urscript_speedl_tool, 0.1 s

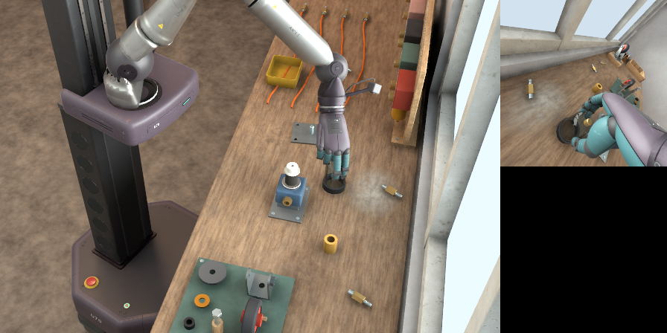R 217 1109 1105, 0 100 0, 6 0 -100, 44, tips 15 17 124, 24 76 125, 6 75 125, -10 43 56, -22 42 51. Base. Camera 1179, 1 71 70, 100 -1 0

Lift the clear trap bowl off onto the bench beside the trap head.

speedl(in_tool([0.004, -0.002, -0.007, 0.00, 0.00, 0.00]), a=5)
rq_move(176)
set_thumb([-0.005, -0.124, 0.035])
set_index([0.003, 0.065, 0.014])
set_middle([0.002, 0.046, 0.015])
set_ring([0.000, 0.000, 0.000])
set_little([0.000, 0.000, 0.000])
set_base([0.000, 0.000, 0.00])
